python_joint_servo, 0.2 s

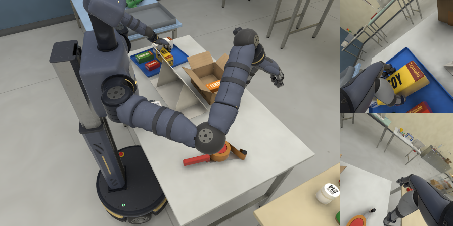R joints 93 44 -59 98 67 -98 46, 585 -217 445, 0 0 -100, 100 0 0, 96, tips 15 -12 123, 21 106 124, 4 106 125, -13 107 122, -28 104 102. L joints 73 104 -114 102 44 -19 57, 343 601 64, 0 0 -100, -92 -38 0, 63, tips 15 -8 124, 21 -87 126, 4 -85 125, -13 -86 122, -27 -85 110. Torso joints 711. Base. Camera 155 -809 1024, 10 66 -75, 98 -18 -3
right.servo_j([1.622, 0.760, -1.037, 1.703, 1.165, -1.713, 0.799])
right.gripper.move(0.096)
right.move_thumb(0.015, -0.012, 0.123)
right.move_index(0.021, 0.106, 0.124)
right.move_middle(0.004, 0.106, 0.125)
right.move_ring(-0.013, 0.107, 0.122)
right.move_little(-0.028, 0.104, 0.102)
left.servo_j([1.276, 1.820, -1.993, 1.777, 0.765, -0.326, 0.995])
left.gripper.move(0.063)
left.move_thumb(0.015, -0.008, 0.124)
left.move_index(0.021, -0.087, 0.126)
left.move_middle(0.004, -0.085, 0.125)
left.move_ring(-0.013, -0.086, 0.122)
left.move_little(-0.027, -0.085, 0.110)
torso.move(0.711)
base.move(0.000, 0.000, 0.000)

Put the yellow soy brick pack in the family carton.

left.servo_j([1.277, 1.820, -1.994, 1.777, 0.764, -0.325, 0.996])
left.gripper.move(0.055)
left.move_thumb(0.015, -0.013, 0.124)
left.move_index(0.021, -0.083, 0.126)
left.move_middle(0.004, -0.080, 0.125)
left.move_ring(-0.013, -0.081, 0.122)
left.move_little(-0.028, -0.089, 0.109)
